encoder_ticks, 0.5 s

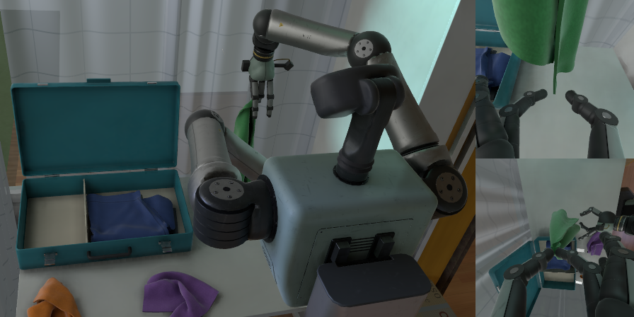R joints 129 -8 -136 57 -66 51 -27, 670 -26 568, 14 -4 -99, -99 0 -14, 1, tips 0 -11 144, 23 77 145, 0 8 145, -23 82 144. L joints 86 -3 -129 96 -58 -59 -80, 570 -24 228, 78 -5 -62, -5 -100 1, 28, tips 0 27 144, 23 -100 131, 0 -20 144, -23 -102 130. Torso joints 935. Base. Camera -588 480 1320, 75 -29 -59, -27 -96 13
3510,1953,502,2691,1302,2627,1740,1,0,-11,144,23,77,145,0,8,145,-23,82,144,3031,2014,576,3144,1384,1376,1137,28,0,27,144,23,-100,131,0,-20,144,-23,-102,130,935,0,0,2048

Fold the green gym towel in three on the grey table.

3508,1956,505,2696,1303,2621,1742,0,0,0,139,23,77,145,0,-7,137,-23,82,144,3030,2030,563,3090,1496,1404,1021,39,0,30,145,23,-102,129,0,-28,146,-23,-102,129,938,0,0,2048
